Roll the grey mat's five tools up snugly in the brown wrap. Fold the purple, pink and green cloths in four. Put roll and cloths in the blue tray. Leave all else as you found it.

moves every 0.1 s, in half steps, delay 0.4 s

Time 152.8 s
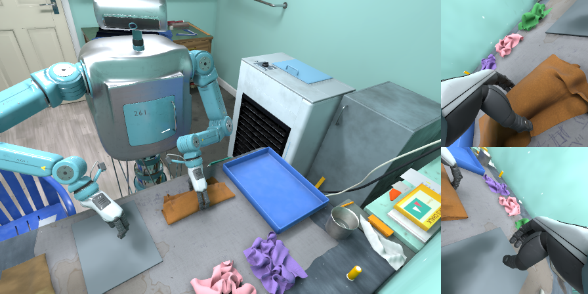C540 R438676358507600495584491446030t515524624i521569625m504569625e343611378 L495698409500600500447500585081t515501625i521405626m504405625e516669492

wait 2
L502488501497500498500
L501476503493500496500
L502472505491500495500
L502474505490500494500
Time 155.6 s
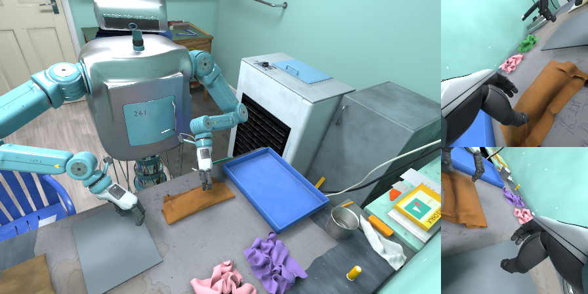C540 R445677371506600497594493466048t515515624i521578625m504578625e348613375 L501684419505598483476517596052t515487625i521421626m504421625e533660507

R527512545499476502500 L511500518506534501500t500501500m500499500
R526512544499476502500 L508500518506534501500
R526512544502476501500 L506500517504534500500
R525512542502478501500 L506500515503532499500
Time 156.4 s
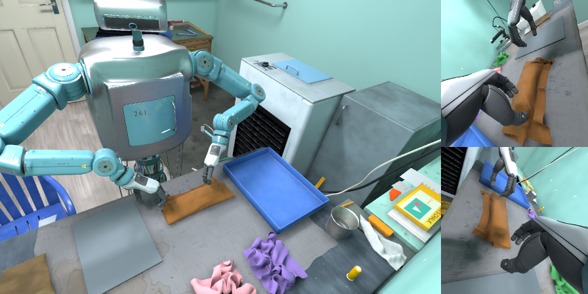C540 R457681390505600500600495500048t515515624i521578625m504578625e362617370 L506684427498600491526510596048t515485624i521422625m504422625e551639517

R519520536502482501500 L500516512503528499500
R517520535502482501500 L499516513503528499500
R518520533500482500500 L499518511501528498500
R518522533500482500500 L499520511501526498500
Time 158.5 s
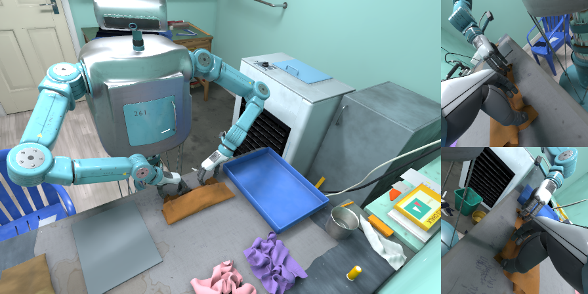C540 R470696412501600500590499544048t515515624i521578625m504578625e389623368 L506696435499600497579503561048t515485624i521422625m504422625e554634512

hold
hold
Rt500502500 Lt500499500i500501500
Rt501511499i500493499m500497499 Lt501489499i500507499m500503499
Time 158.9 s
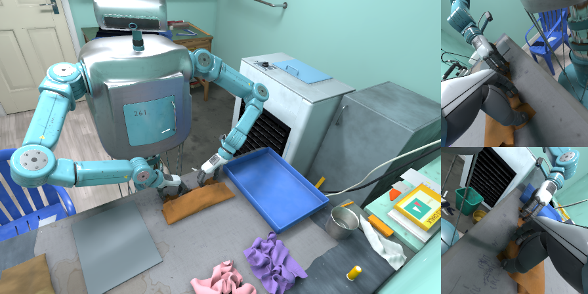C540 R470700412501600500589499545048t515515624i521578625m504578625e389625368 L506700434499600498580502560048t515484624i521422625m504422625e554636512

Rt502521496i500487498m500493498 Lt501479497i500513498m500507499
Rt502527494i500483497m500491498 Lt502473494i499516497m500509498
Rt502522494i500486497m500491498 Lt502478494i499514497m500509498
Rt501511497m500493499 Lt501489497m500508499
Rt499499502i500498501m500495501 Lt499501502i500501501m500504501
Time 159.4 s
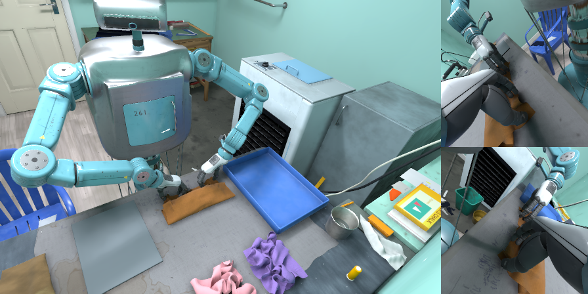C540 R470700412501600500589499545041t515520624i521574625m504577625e390625368 L506700435499600498580502560041t515481624i521426625m504423625e554636512

Rt499494503i500502502 Lt499506503
Rt499493503 Lt499510503i501495502m500498501
R500500500t499495502m500498500 Lt499514503i501492502m500497501
Rt499496502i500502501m500499501 Lt499513503i501492502m500496501
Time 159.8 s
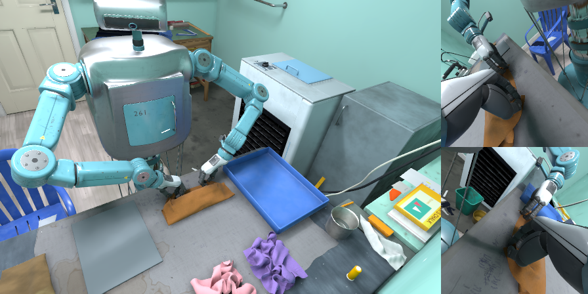C540 R470700412501600500589499545004t517543618i521559622m504566623e390625368 L506700435499600498580502560004t517457619i520441622m504434623e554636512

Rt499496502 Lt499510502
Rt499496502i500502502 Lt499508502
Ri500502501 Lt500502501i500502500m500502500
Rt500496501 Lt500497500i500503499m500501500
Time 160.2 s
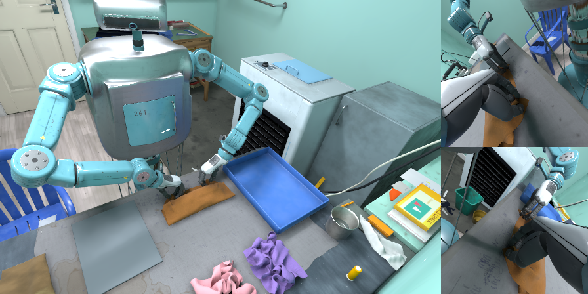C540 R470700412501600500589499545011t516536622i521560623m504564624e390625368 L505700434499600498580502560020t516468623i521435625m504433624e554636512

Rt500495500i500504500m500502500 Lt501489497i499508498m500503499
Rt500493501i500504501 Lt502482495i499511497m500505499
Rm500502500 Lm500504499
Rt500494502i500504501 Lt500493498i500503499
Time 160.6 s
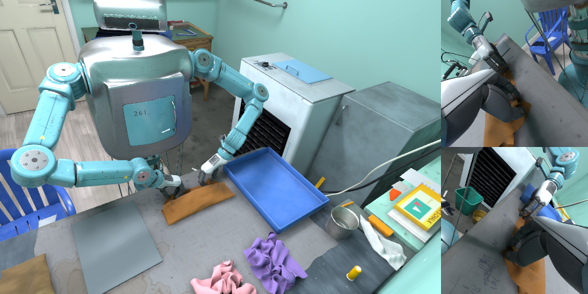C540 R470700412501600500589499545013t515534623i521562625m504564625e390625368 L505700434499600498580502560026t515473624i521433625m504432625e554636512

Rt500499501i501500500m500498500 Lt500497500i500502500m500502500
Rt500506499i500496499m500498500 Lt500494498i500505499m500504499
Rt501514496i500490497m500496499
Rt502519494i499487496m500495498 Lt500497500i500504500m500502500
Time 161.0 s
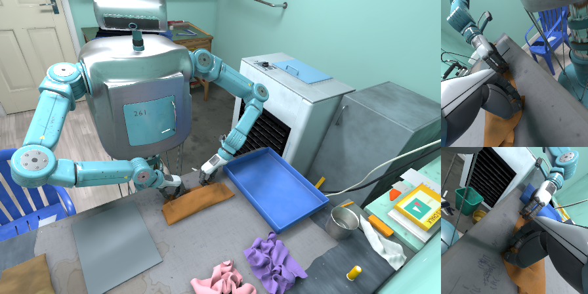C540 R470700412501600500589499545020t515530624i521564625m504566625e390625368 L506700435499600498580502560003t517458620i520443623m504436624e554636512

Rt502516494i499490497m500495498 Lt500497499i500504499m500502500
Rt501513494i499491497m500494498 Lt501489496i500510497m500505499
Rt502513495i500490497 Lt502487495i499511496
Rt502513494m500496499 Lt502486494i499512495m500505498
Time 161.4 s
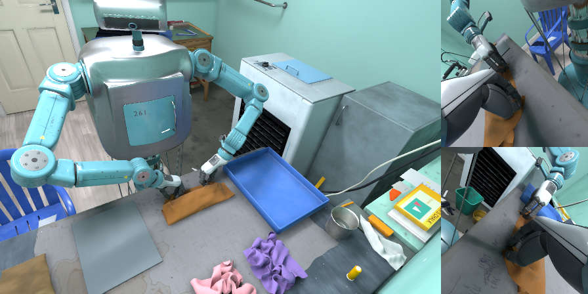C540 R470700412501600500589499545007t516538622i521558623m504563624e390625368 L505700434499600498580502560001t516457620i521443623m504439623e554636512

Rt502513495i500489496 Lt503486494i499512495
Rt502513494i499488495m500497499 Lm501505499
Rm500497499
Rt502513494i498487495m501496499 Li499511495
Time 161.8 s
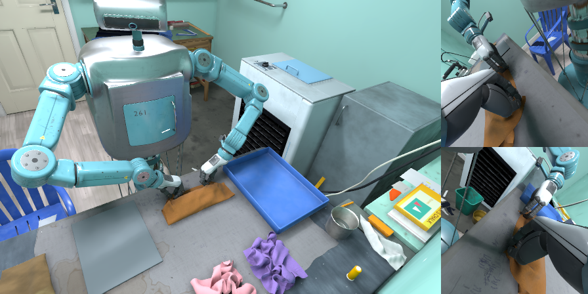C540 R470700412501600500589499545000t516544620i521556623m504557622e390625368 L505700434499600498580502560000t515455620i521444624m504442623e554636512

Lt503487494m500506498
Rt502514494 Li499512495
Ri500486495m500496499
hold
Rm500495498 Lt503486494
Rt502514494i498486494
Rm500494498 Li499512495
R500498500t502514494 L500500500i499513495
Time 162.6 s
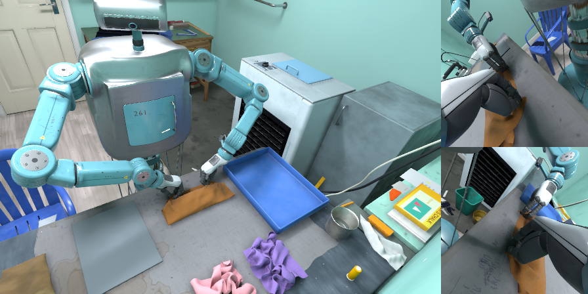C540 R470700412501600500589499545000t515546620i521556624m504556623e390625368 L505700434499600498580502560000t515453620i521446624m504443624e554636512

R500486500 L500488500m501507497
R497474501t503514494i500485494 L500472500502500501500
R497466501 L500464500t503485493
R498464499t503515493i499485493 L500464500m500507497
R501464498i498485493m501493497 L502464497
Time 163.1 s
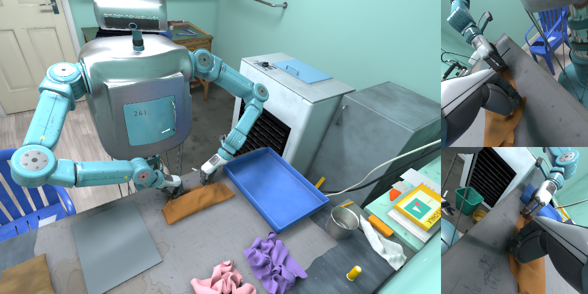C540 R470700412501600500589499545000t515547620i520555625m504556624e389625368 L505700435499600498580502560000t515452621i520446624m504443624e554636512

R502466497 L502466497
R505466496 L503466495i499514494
R506464494e502470492 L506464494
R507460488e502466492 L509460489
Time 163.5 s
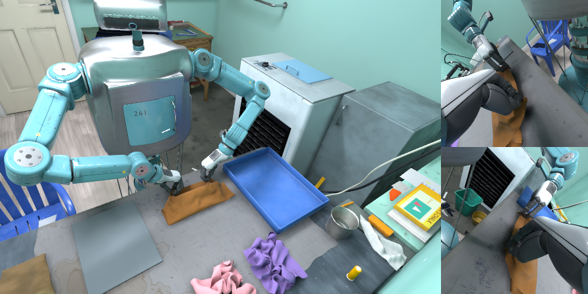C540 R469693412501600500589499545000t515547621i521555625m504556624e388622367 L505693435498600498580502560000t515452621i520446624m504443624e555633512

R509458484498502499500e497470494 L511458485498498499500
R514456478497504496500e498470495 L513456477497496498500
R518456471496504495500 L517456473496496495500
R522460464493504496500 L522462464494494494500
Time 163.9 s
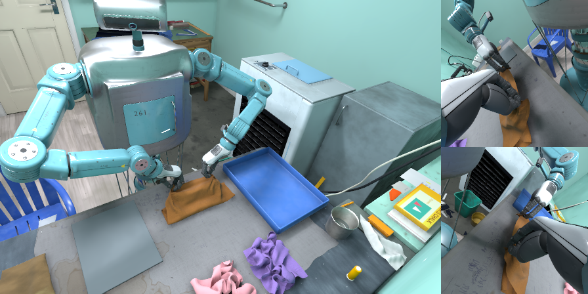C540 R470685411501600500589499545000t515547621i522554625m504556624e388617366 L506685433498600498580502560000t515452621i520446625m504443624e556631511

R524466461491506495500 L524466461491494495500e506486481
R525472459491506495500 L525472459491494495500
R526478457491506495500 L526476457491494495500
R528484454492506493500 L528484454491494495500
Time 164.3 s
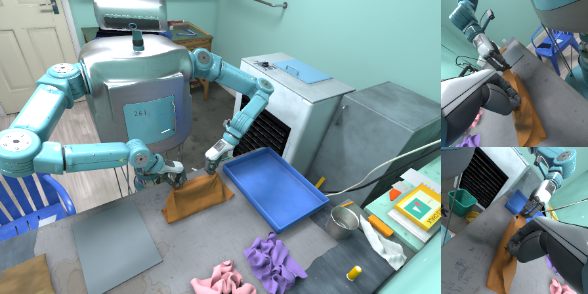C540 R474676406504600498590498543000t515547621i522554625m504556624e388610365 L510676428501600496578502562000t515452621i519446625m504443624e557628509

R528490454492506493500 L531490453491494495500
R529498452492506493500 L531498453491496495500
R531504453491504495500 L530506455491496495500
R530512455491504495500 L528512454491496495500
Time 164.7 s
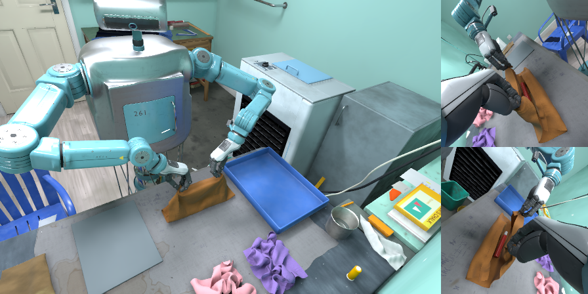C540 R479670397507599492592497539000t516547621i522554625m504556624e389606364 L515670419504599490576503565000t515452621i519446625m504443624e558626505

R528516454491504495500 L528514454491496495500
R528518454494502494500e517506503 L530518455491496495500
R527520456494502494500e517506503 L529520457491496495500
R526526457492504493500e516514504 L525526459493498496500
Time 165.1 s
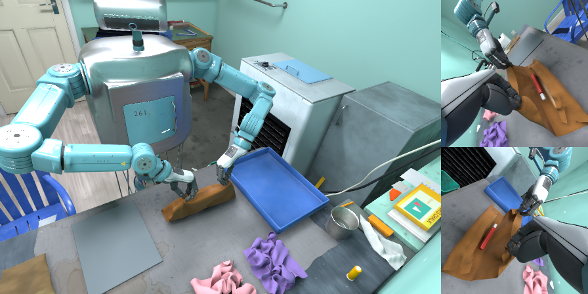C540 R485670388510599487593495537000t516547621i522555625m504556624e391606364 L521670410508599485574505567000t515452621i519446625m504443624e558628500

R524532461492504493500 L524532461493496496500
R522536462492504493500 L523536463491496495500
R521540466493504496500 L521540466491496495500
R520542468493504496500 L522544469492498498500
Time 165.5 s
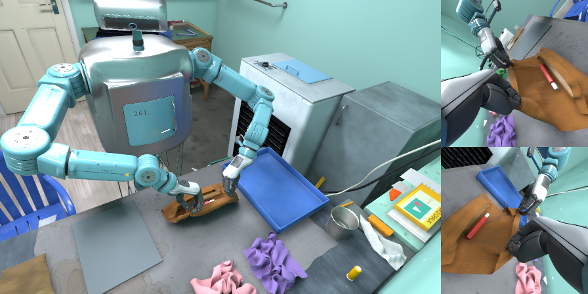C540 R492674377514597481593494535000t516547621i522555625m504556624e395608365 L528674399512597479572507569000t515452621i519446625m504443624e556630494

R519544470493502496500 L519544470494498499500
R517546470496502495500 L518546471495498497500
R516546472496502495500 L516548475495496497500
R513546477 L514546480
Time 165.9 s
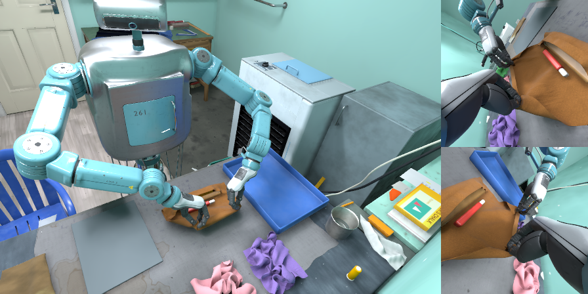C540 R497682369517596476594492533000t516547621i522555625m504556624e399613366 L532682391515595474571508570000t515452621i519446625m504443624e553634490

R512540484497502498500 L512538484497498498500
R506524490 L508524491
hold
R499500497
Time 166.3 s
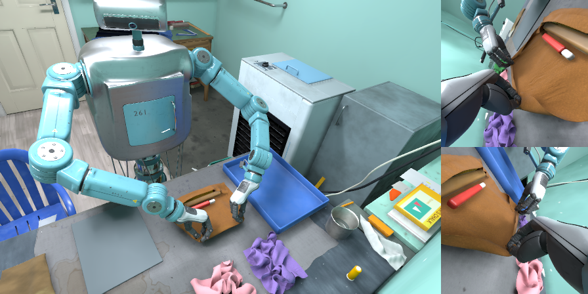C540 R500692363519594472594490532000t516547621i522555625m504556624e403619369 L536692385516594471569510571000t515452621i519446625m504443624e550638486

hold
hold
Rm500494497
Rt501506497i498492496m500498498 Lt502494497i501507496m500503498
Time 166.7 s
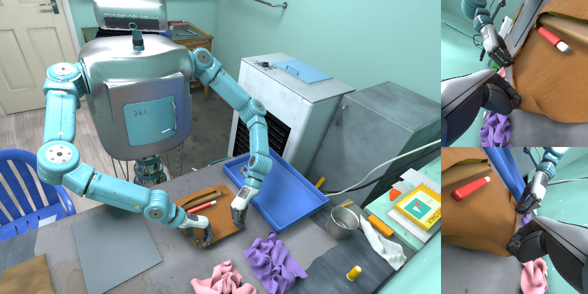C540 R501696361520594471594490531000t516547621i522555625m504556624e405622370 L537696384517594470569511571000t515452621i519446625m504443624e548641483

Rt500490502i499505499m500507500 Lt501510502i501495500m500494500
Rt500479504i499513501m500513501 Lt501522504i501486501m500489501
Rt501476504i500514501m500513501 Lt501524503i501486501m500488501
Rt500484502 Lt500515502m500493501
Rt500494500i500504500m500502500
Rt500499500 Li500499500
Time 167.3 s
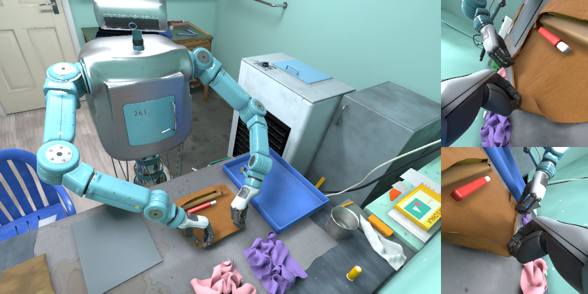C540 R501696361520594471595490531000t515543621i521558624m504560624e405622370 L538696384517594470569511571000t515457621i521443624m504440624e548641484

Ri500499500
hold
hold
R501484498t500497500i500503500m500503500 L501484498t500502500i500497500m500498500
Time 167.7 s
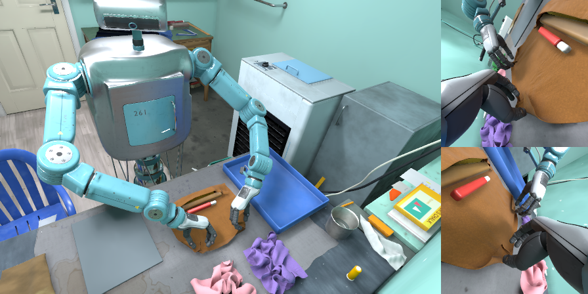C540 R501696361520594471595490531031t515524624i521570626m504570625e405622370 L538696384517594470569511571030t515476624i521431625m504430625e548641484

R499466497502500501500t500495500i500505500m500505500 L504466497t500504500i500495500m500495500
R497452501503504502500 L508452502502500501500t500504500
R497450510503510502500e490470490 L508452509503502502500
R495456520506518506500 L508454511507502504500
R492462530509526508500 L508464514509502505500
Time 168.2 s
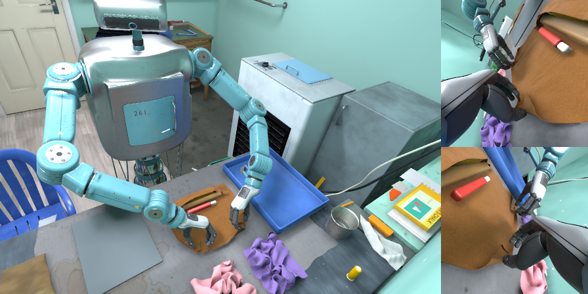C540 R501696361519594471595490531030t515524624i521569626m504569625e405621370 L537696384517594470569511571031t515476625i521431625m504430625e548640484

R492470535513530510500 L507472513510504506500
R492476535513532510500 L506478515510504506500
R491482536512534507500 L507482513510504506500
R491486536512534507500 L506484515509504505500
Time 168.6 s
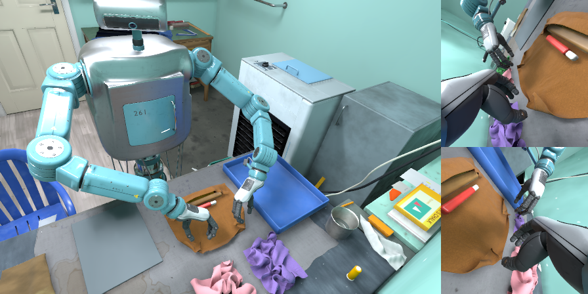C540 R501685363515595472597491524039t515520624i521574626m504574625e403616368 L539685385515595472570510571039t515480625i521426625m504426625e551636484

R491490536511534504500 L504486514509502505500
R493492537511532504500 L505488512507502504500
R493494537510534503500 L505492512507502504500
R495498538510534503500e521506507 L505494512505502503500
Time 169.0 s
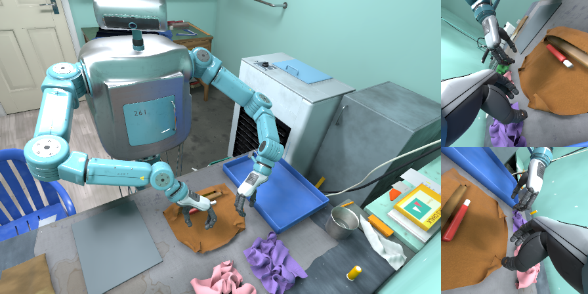C540 R498680370504598479600496500040t515519624i521574626m504574625e403616368 L540680388511597479571507570039t515480625i521426625m504425625e552633484

R495500541510534503500 L505496512506502501500
R495502541510534503500 L503494511505502503500
R496502544509534500500 L503494511505502503500e506488501
R496504544509534500500 L504494509503502502500
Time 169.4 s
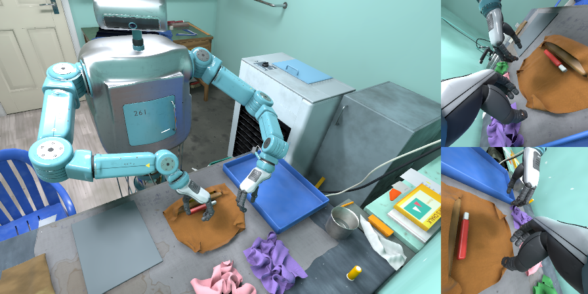C540 R496678378497599487597500476040t515519624i521574626m504574625e405618369 L541678391507598484572506569039t515480625i521426625m504425625e553631484

R498504545509534500500 L503496511503502502500
R498504545508534502500 L503498511505502503500
R500506546506534501500 L503498511
R499508547507534499500 L502496508
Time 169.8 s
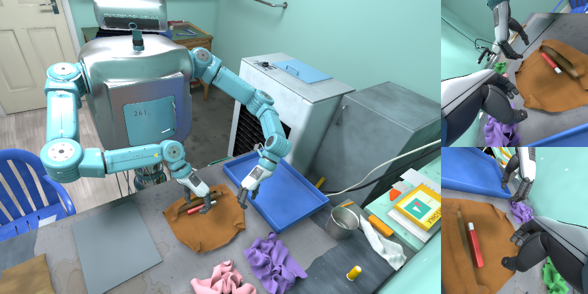C540 R495678387493600495588504452040t515519624i521574626m504574625e410621371 L542677394505599488573504568039t515480625i521426625m504425625e554630484

R501510547505534498500 L501498507502500501500
R501510544504532500500e534516529 L501498507
R500510537504524500500 L502500505502502501500
R500508528502518501500 L502500505
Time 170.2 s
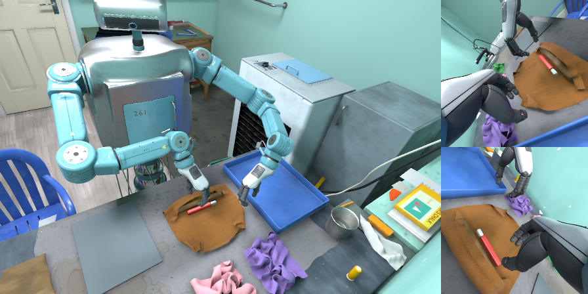C540 R495679397492600503573507432040t515519624i521574626m504574625e416626376 L542676396504599490574504567039t515480625i521426625m504425625e555629485

R501506514502510501500
hold
R500500500
hold
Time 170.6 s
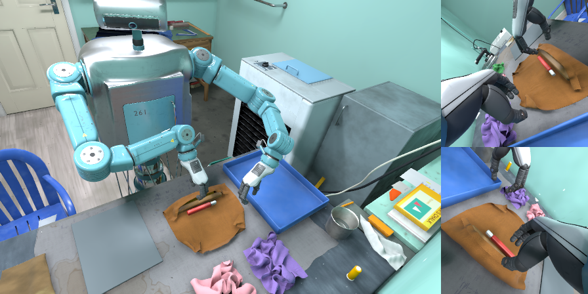C540 R495681406494600508556510418040t515519624i521574626m504574625e423630381 L543675398503600491574504567039t515480625i521426625m504425625e555628486

R501502503t500497500i500503500m500503500
R502516508t500492500i500508500m500508500
R505530516503500502500t500491500i500509500m500508500
R502534517505500503500t500494500
R499532513505500503500
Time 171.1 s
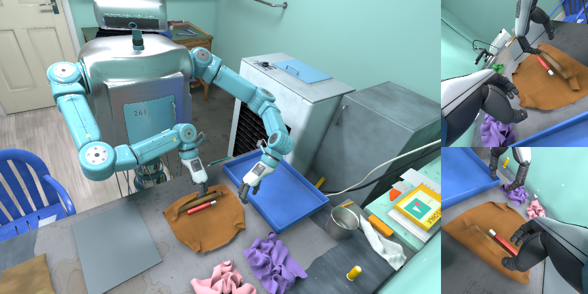C540 R495682408494599509553511416040t515519624i521574626m504574625e424631383 L543675398503600491575503567039t515480625i521426625m504425625e555628486

R498528508505500503500
R497522505505500503500
R493512508505500503500
R491504511
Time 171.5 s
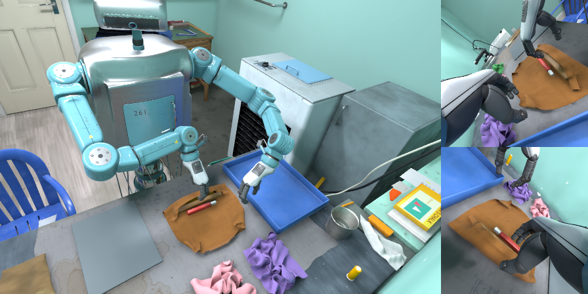C540 R496687411493599511553513416056t515511624i521583626m504582625e425633385 L543675398503600491575503567039t515480625i521426625m504425625e555628486

R492498514500500500500
R492498514
R492496514
R490494513e504496497
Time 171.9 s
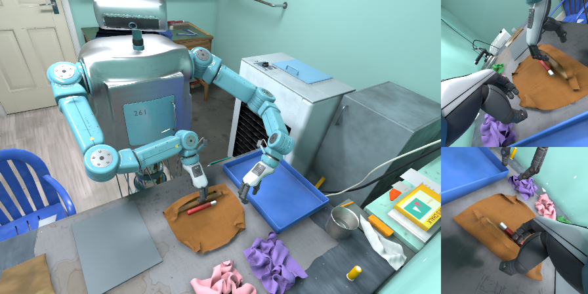C540 R495691413491598515552517416057t515511624i521583626m504583625e424636386 L543675398503600491575503567039t515480625i521426625m504425625e555628486

R492492514
R493490512
R493490512
R491490511
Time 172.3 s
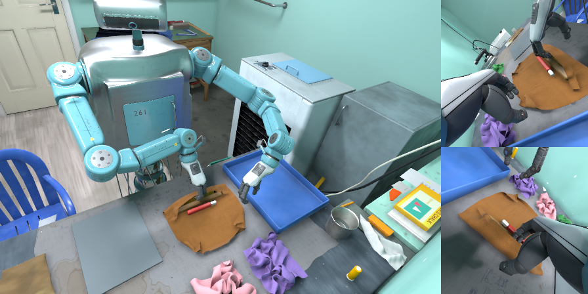C540 R493691416491598515552517416057t515511624i521583626m504583625e424637387 L543675398503600491575503567039t515480625i521426625m504425625e555628486

R489492515
R488492516502500501500
R489494519503500502500
R489496519504500505500
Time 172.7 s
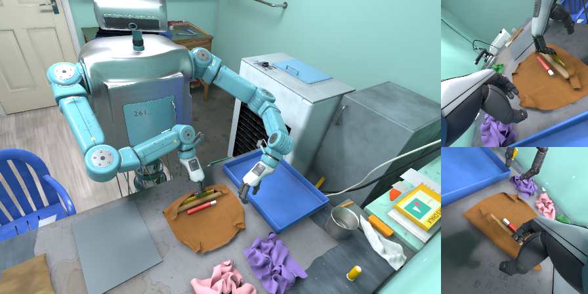C540 R491689418491599515552517417058t515511624i521583626m504583625e425636386 L543675398503600491575504567039t515480625i521426625m504425625e555628486

R488500521
R486502520503500502500
R487508518
R487512518503500502500
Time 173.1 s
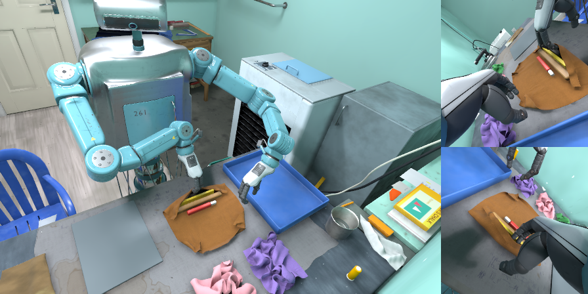C540 R489687421491598515552518417058t515511624i521583626m504583625e425637387 L543675398503600491575503567039t515480625i521426625m504425625e555628486

R489516519
R490516517
R491516516502500501500
R489516515
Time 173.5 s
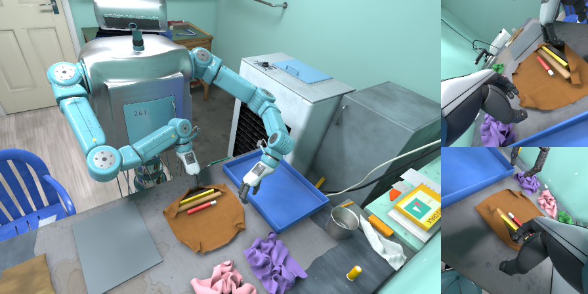C540 R486688426489598518552521417058t515511624i521583626m504583625e425638388 L543675398503600491575503567039t515480625i521426625m504425625e555628486

R489518515502500501500e500506504
R492518514502500501500
R495512509
hold
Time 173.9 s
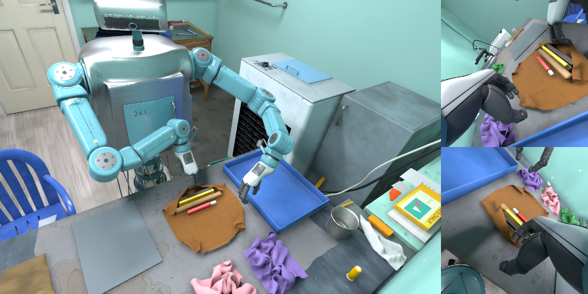C540 R484691429488597519552523417058t515511624i521583626m504583625e425641390 L543675398503600491575503567039t515480625i521426625m504425625e555628486

hold
hold
R502482497
R503464495502500501500t500504500i500498500m500497500
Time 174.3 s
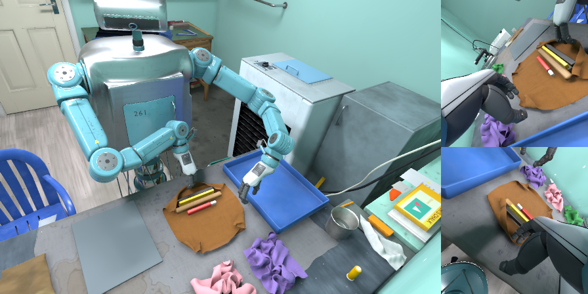C540 R482694432487597520551524418058t515511624i521583626m504583625e424642391 L543675398503600491575503567039t515480625i521426625m504425625e555628486

R506458490503500502500t500509500i500492500m500492500
R512460479503500502500t500513500i500488500m500488500
R524468461505500503500t500511500i500488500m500488500
R535478442508502507500t500510500i500488500m500489500
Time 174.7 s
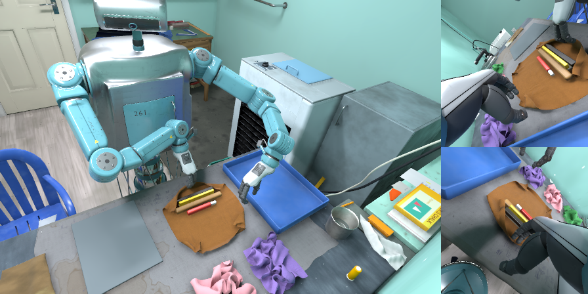C540 R482693432487597520551524418058t515511624i521583626m504583625e425642390 L543675398503600491575503567039t515480625i521426625m504425625e555628486

R544484426509502508500t500507500i500494500m500495500e498468478
R547490421509502505500t500503500i500495500m500496500e501468482
R544498426508502502500t500499500m500499500e502478488
R539506435505504503500t500505498i500494498m500497499
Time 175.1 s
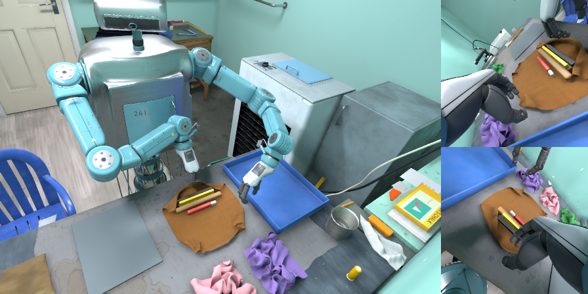C540 R486684426485596524551528419032t515523624i521571626m504570625e425638388 L543675398503600491575503567039t515480625i521426625m504425625e555628486

R536514440505504503500t500501500i500500499m500499500
R533518445503502502500t500504499i500498499
R525526456503502502500t501508498i500496499m501498499
R517530470t501513496i500491498m501496498
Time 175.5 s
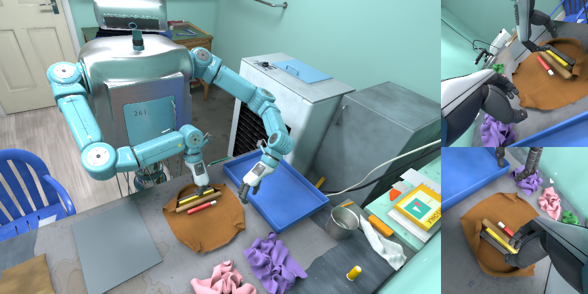C540 R495683411482593531548536420022t515527624i521564626m504565625e425632384 L543676398503600491575503567039t515480625i521426625m504425625e555628486

R508532486t499497501i500503501m500501500
R502530497
R500528500i500507502
R500526500m500501501
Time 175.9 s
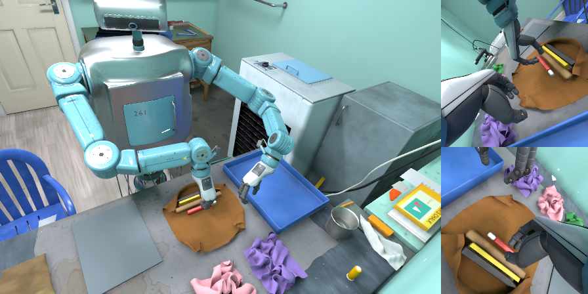C540 R501688400480592534545540420011t516535622i521559624m504563624e428631385 L543675398503600491575503567039t515480625i521426625m504425625e555628486

R500516500
hold
hold
hold
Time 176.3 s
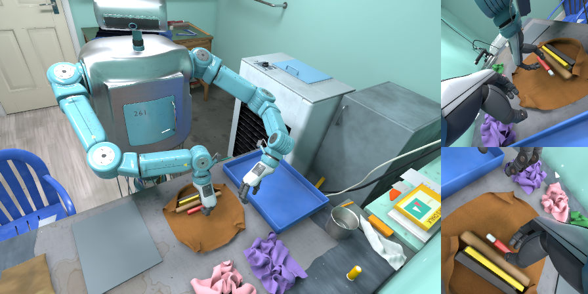C540 R502694399480592534545539420019t515530624i521564625m504564625e428634387 L543675398503600491575503567039t515480625i521426625m504425625e555628486

R500506500
R500514500498500499500
R500516500497500498500
R500514500497500496500
R500510500
